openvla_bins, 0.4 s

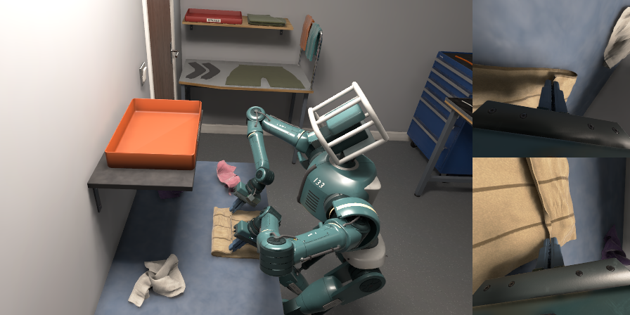R -13 219 1458, -62 69 38, -79 -53 -31, 2. L -12 336 1282, -62 62 48, -78 -48 -39, 3. Base. Camera 1028, 6 -83 -56

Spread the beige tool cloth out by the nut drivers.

132 133 132 128 128 128 0 131 133 132 128 128 128 13 128 128 128
